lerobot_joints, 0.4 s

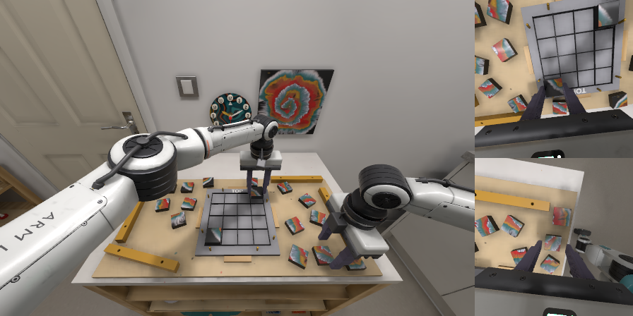R joints 68 64 -76 129 79 -91 -26, 344 -253 906, 0 -1 -100, -100 0 0, 62. L joints 90 -15 -104 35 101 -82 50, 553 -73 913, 0 0 -100, -1 100 0, 45. Torso joints 391. Base. Head 0 38. Camera 156 0 1373, 79 0 -61, 0 -100 0
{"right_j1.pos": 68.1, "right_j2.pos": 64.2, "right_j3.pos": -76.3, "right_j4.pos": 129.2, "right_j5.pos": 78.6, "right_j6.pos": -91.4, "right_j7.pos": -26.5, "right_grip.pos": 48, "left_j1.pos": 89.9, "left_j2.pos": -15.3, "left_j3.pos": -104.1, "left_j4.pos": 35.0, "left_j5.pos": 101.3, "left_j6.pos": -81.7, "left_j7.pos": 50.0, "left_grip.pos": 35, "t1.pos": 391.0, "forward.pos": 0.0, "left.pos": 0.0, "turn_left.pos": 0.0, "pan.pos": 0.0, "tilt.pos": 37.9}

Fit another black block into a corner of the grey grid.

{"right_j1.pos": 65.7, "right_j2.pos": 63.5, "right_j3.pos": -77.8, "right_j4.pos": 127.6, "right_j5.pos": 75.4, "right_j6.pos": -89.1, "right_j7.pos": -28.1, "right_grip.pos": 48, "left_j1.pos": 87.9, "left_j2.pos": -15.8, "left_j3.pos": -104.4, "left_j4.pos": 34.1, "left_j5.pos": 100.2, "left_j6.pos": -80.4, "left_j7.pos": 49.9, "left_grip.pos": 29, "t1.pos": 391.1, "forward.pos": 0.0, "left.pos": 0.0, "turn_left.pos": 0.0, "pan.pos": -0.1, "tilt.pos": 38.0}
